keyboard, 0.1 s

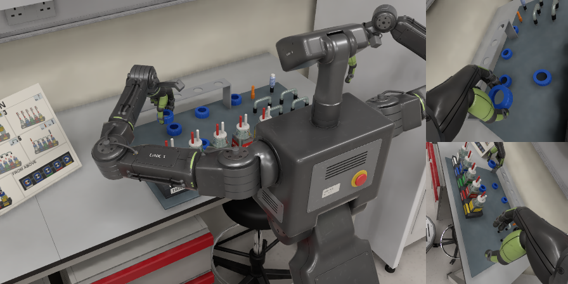R 367 754 1323, 0 100 1, -97 0 26, 52, tips 15 13 125, 24 80 125, 6 80 126, -10 40 65, -21 39 59. L -167 883 1322, 0 100 0, -25 0 -97, 47, tips 15 -12 125, 24 -75 126, 7 -75 125, -10 -40 60, -21 -39 55. Base. Camera 1038, -1 60 80, 100 2 0

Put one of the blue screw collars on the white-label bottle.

L> d2 r18 s14 q7 x14 ring 0 0 -1 little 0 -1 -1
